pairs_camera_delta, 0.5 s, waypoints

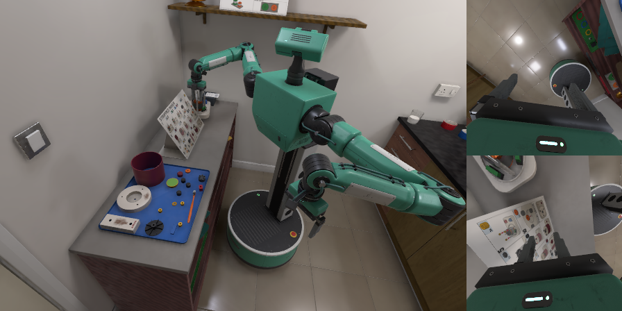R -237 -375 1467, -6 76 64, 96 23 -18, 39. L 205 201 704, -6 77 63, -53 -56 64, 110. Base. Camera 900, 7 -77 -63

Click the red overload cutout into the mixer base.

R: position x=+9 y=+129 z=-109 rotation rx=+2.0 ry=-26.6 rz=-21.9 | L: position x=+0 y=+0 z=+0 | base forward=+0 left=+0 turn_left=+0.0
